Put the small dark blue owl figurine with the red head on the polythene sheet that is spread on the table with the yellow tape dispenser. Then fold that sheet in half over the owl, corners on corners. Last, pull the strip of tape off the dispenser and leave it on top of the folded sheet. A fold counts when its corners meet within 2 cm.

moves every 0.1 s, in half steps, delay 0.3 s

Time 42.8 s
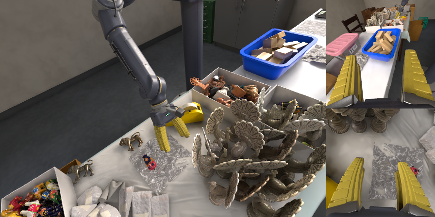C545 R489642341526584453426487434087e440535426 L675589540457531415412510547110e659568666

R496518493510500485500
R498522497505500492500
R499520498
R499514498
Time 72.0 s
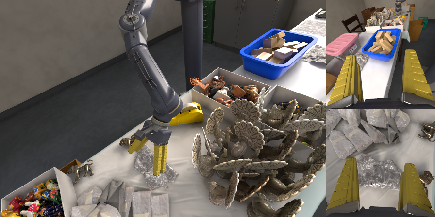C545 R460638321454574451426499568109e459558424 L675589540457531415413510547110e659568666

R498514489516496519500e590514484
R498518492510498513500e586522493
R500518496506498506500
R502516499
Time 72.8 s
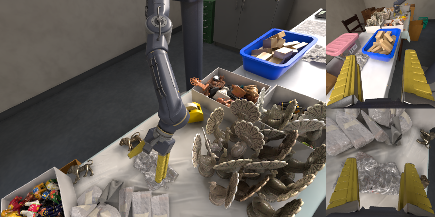C545 R459643319445573459425479563109e483563420 L675589540457531415413510547110e659568666

R506500503
R510500506e489488497
R517500509e485484495
R512500509e482486497
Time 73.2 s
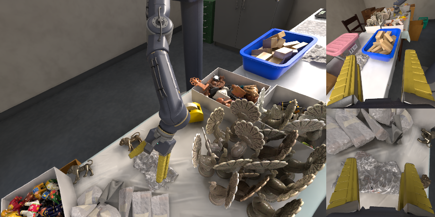C545 R459644319445573459425479563109e484564421 L675589540457531415412510547110e659568666

R512500509500500500500e485490497
R513500511
R513500511
R512500509
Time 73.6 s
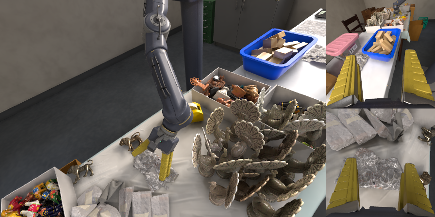C545 R462644320445573459426479563109e481561420 L675589540457531415413510547110e659568666

R514500508
R514500508
R510500506
hold
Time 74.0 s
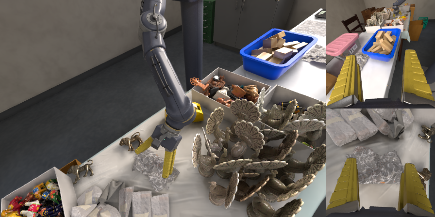C545 R465644323445573459425479563109e477559419 L675589540457531415412510547110e659568666

R501500502
hold
hold
hold
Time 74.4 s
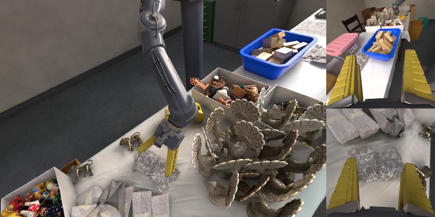C545 R467644324445573459426479563109e477559419 L675589540457531415412510547110e659568666

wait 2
R501500497500496500500
R499500494501492502500
R497500490501482502500
R496500486500474500500
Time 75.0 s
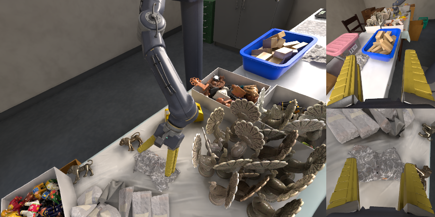C545 R467644324445573459425479563109e476558419 L675589540457531415412510547110e659568666

R494500482499470498500
R497504483498470497500
R496508489494478490500
R494512494492488482500
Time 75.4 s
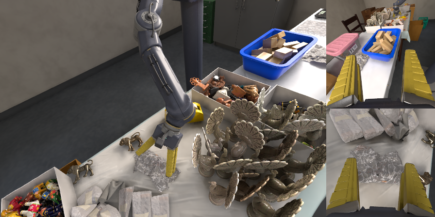C545 R467644322450572453418478554109e472557420 L675589540457531415413510547110e659568666

R496514498492494479500
R500512500492498482500
R498508501494500485500
R498506501497500490500
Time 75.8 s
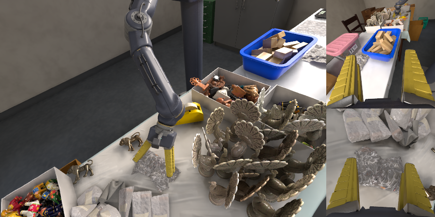C545 R466646319463573443410486540109e463557422 L675589540457531415412510547110e659568666

R498504501498502497500
R501500502500504500500
R503500505501506502500
R501500506501510502500
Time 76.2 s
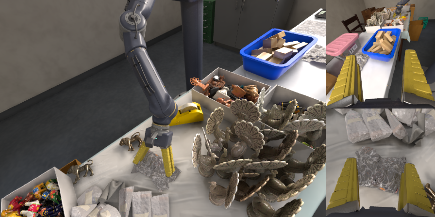C545 R465648319472574439408498540109e458557424 L675589540457531415412510547110e659568666

R502498508501512502500
R503500510501512502500
R503500510501512502500
R502500508501514502500
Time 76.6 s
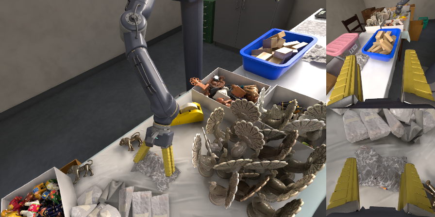C545 R466648320469574441410498545109e459557423 L675589540457531415412510547110e659568666

R502500508501514502500
R502498508501512502500
R501498509501512502500
R502500508501512502500
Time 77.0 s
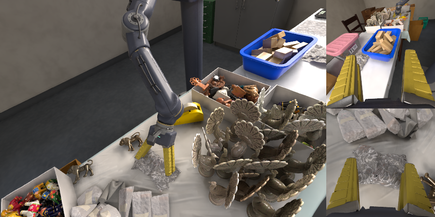C545 R466647322463574445415497553109e461558423 L675589540457531415413510547110e659568666

R503500505500508500500
R502500503500506500500
hold
hold
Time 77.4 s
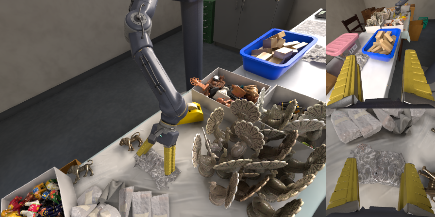C545 R467647324457574449420496560109e464558422 L675589540457531415413510547110e659568666

hold
hold
hold
hold
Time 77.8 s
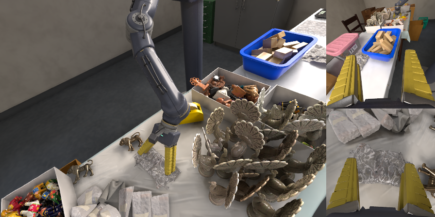C545 R467647324456574450422496563109e465558422 L675589540457531415412510547110e659568666

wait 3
R500496500
R498490501
R498480501499502498500
R497472499498502497493
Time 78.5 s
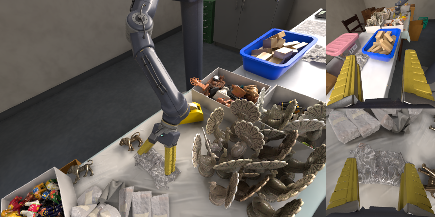C545 R467647324456574450422496562109e465558422 L675589540457531415412510547110e659568666

R489466490496502498500
R478464483496504498481
R473466474497506499500
R468470470497504499478
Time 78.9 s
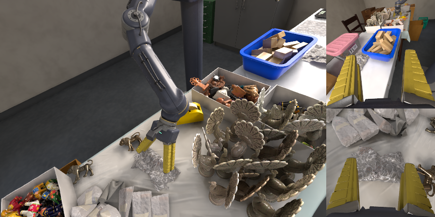C545 R466642324456574449423498563109e462555422 L675589540457531415412510547110e659568666

R476478475497502499500
R482486485498502501500
hold
hold
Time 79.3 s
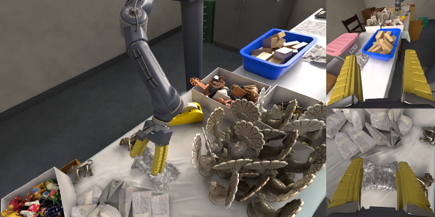C545 R460635318455574449425500566086e461552421 L675589540457531415412510547110e659568666

R500500500
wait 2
R500506500500498500500
R499512503500496500505
R500522507502492499500
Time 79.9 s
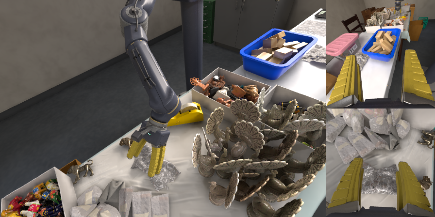C545 R459634317455573449425500566086e462552421 L675589540457531415412510547110e659568666

R498530508501488497507
R499532505501488497500
R499532505502492499500
R501526502
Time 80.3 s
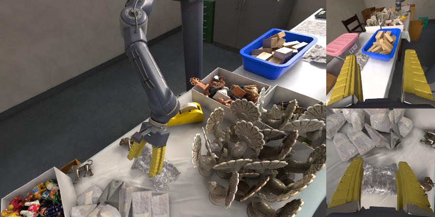C545 R459637318457574447422500563087e461553421 L675589540457531415413510547110e659568666

R498522501500498500500
R500520500
R500518500
R501514502
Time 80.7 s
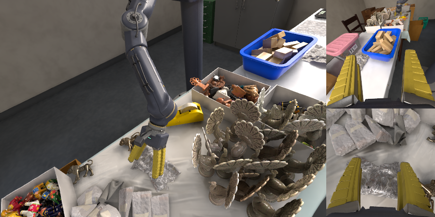C545 R458644319460574446419500559093e460557423 L675589540457531415412510547110e659568666

R501508502
hold
R504502502500502500504
R507502508500504500500
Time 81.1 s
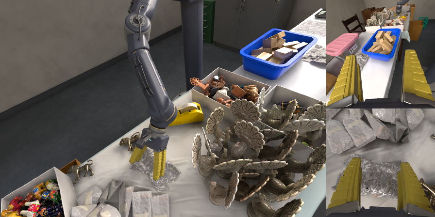C545 R458647319461574446419500559093e462559423 L675589540457531415412510547110e659568666

R509502511500506500507
R510502513500506500500
R510502513500506500504
R508502514500508500500
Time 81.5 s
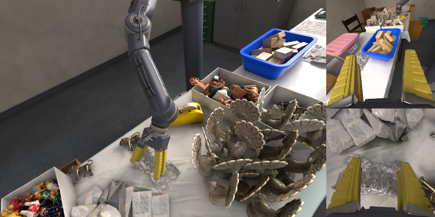C545 R459647320460574446420500560096e463559423 L675589540457531415412510547110e659568666

R508502514500508500500
R510502513500506500500
R509502511500506500504
R505502509
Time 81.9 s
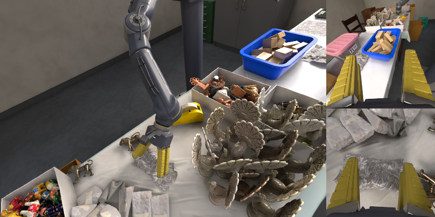C545 R461648323457574448423500564105e462559423 L675589540457531415412510547110e659568666

R503502505500504500500
hold
hold
hold
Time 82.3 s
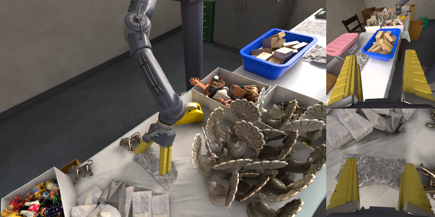C545 R463648325455574450426500567109e462559423 L675589540457531415413510547110e659568666

R501500502
R502500503
R503502505500502500500
R504502507500504500500
R505502509502504499500
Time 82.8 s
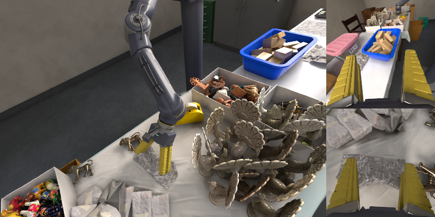C545 R463648325454574450426500568109e462559423 L675589540457531415412510547110e659568666

R503502510502504499500
R504502507
R503500505
hold
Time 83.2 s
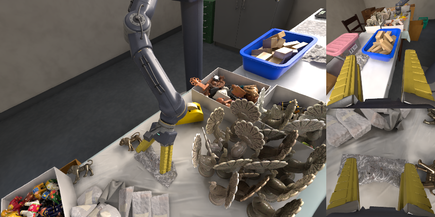C545 R464648327454574452428500569109e462558423 L675589540457531415412510547110e659568666

R500498500
R500492500
R500488500e495486496
R499484498
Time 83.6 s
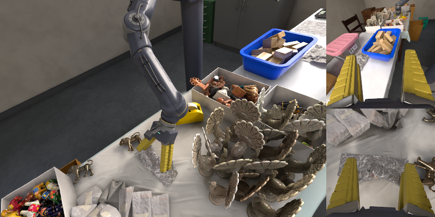C545 R464648328453575452429500570109e462558423 L675589540457531415413510547110e659568666

R501480502
R504468511500494500500
R508452518500488500500
R509446523500484500500
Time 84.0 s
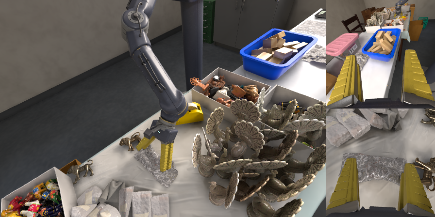C545 R464646328453574452428500570109e461556422 L675589540457531415412510547110e659568666

R512448523500484500500
R508462518500488500500
R506476510500492500500
R503490505
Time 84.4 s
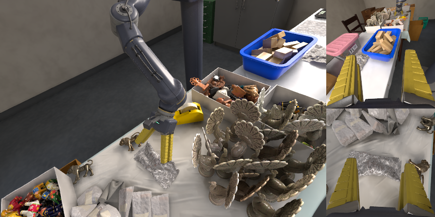C545 R466636331457574449423500564109e451548423 L675589540457531415413510547110e659568666

hold
R500500500
hold
hold
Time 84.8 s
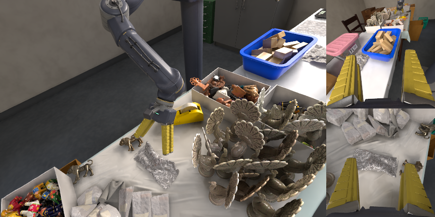C545 R467630334460574446419500559109e445543425 L675589540457531415412510547110e659568666

R500498507502504499500
R501494518502510499491
R504490535501518497500
R508486549502528496482
R508482556502534496500
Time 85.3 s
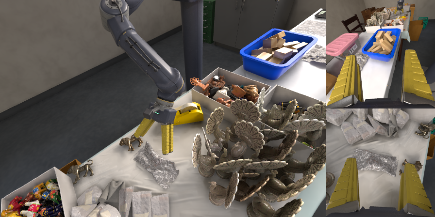C545 R467630335460574447420500560109e445543425 L675589540457531415412510547110e659568666

R510482559502534496487
R509482562502536496500
R509482562504536495489
R508482560504536495500
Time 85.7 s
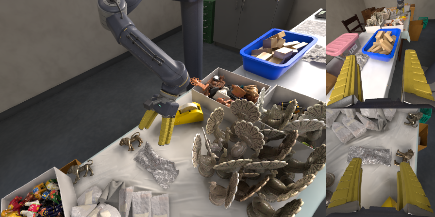C545 R469627344453576455432501574091e444541425 L675589540457531415412510547110e659568666

R508482560504536495489
R509482562504538495500
R512482563503538498486
R518484562503536498500e506488494
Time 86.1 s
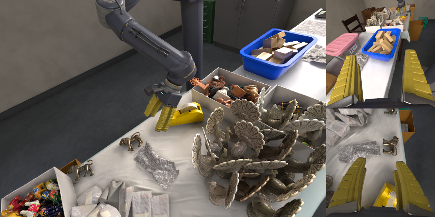C545 R470623358446579470453502588074e443539425 L675589540457531415413510547110e659568666

R528490560504534495479
R551506547502526496500e532500483
R567520530503516498487e553506476
R560520516e551508479
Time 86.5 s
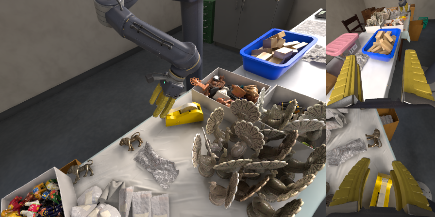C545 R473619371442581486479501598055e443537425 L675589540457531415412510547110e659568666

R536514506e536504486
R517508501500502500500
hold
hold
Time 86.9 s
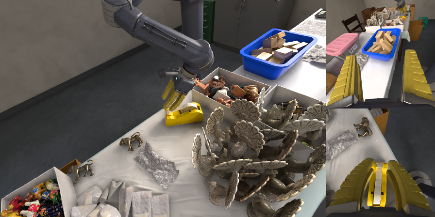C545 R485622379443582495491500600036e451538421 L675589540457531415412510547110e659568666

hold
R500504500500500500497
R500508500
R502516499
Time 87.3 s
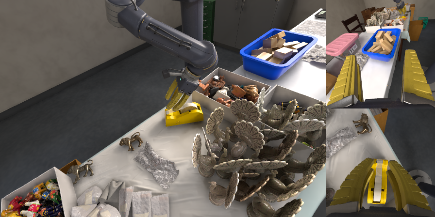C545 R487623379443582496492500600036e453538420 L675589540457531415413510548110e659568666

R503522498500500500495
R503526498
R503526501
R503520501
